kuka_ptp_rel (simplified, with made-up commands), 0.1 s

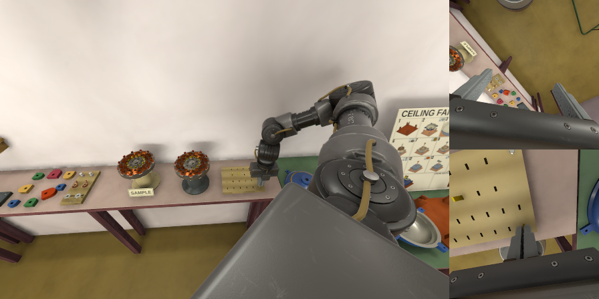R joints 87 81 -122 116 -58 -15 -17, 314 -509 45, 0 0 -100, -67 -74 0, 2. L joints 138 10 -137 67 -82 56 129, 583 246 498, 0 0 -100, 0 100 0, 110. Torso joints 790. Base. Head -46 43. Camera 108 -60 691, 51 -53 -68, -72 -69 0

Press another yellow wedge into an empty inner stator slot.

R: PTP_REL {A1 0.06, A2 0.05, A3 0.03, A4 0.05, A5 -0.09, A6 0.02, A7 0.01}
R: GRIP(0.0)
L: PTP_REL {A1 0.02, A2 0.03, A3 0.03, A4 0.05, A5 0.00, A6 -0.03, A7 0.03}
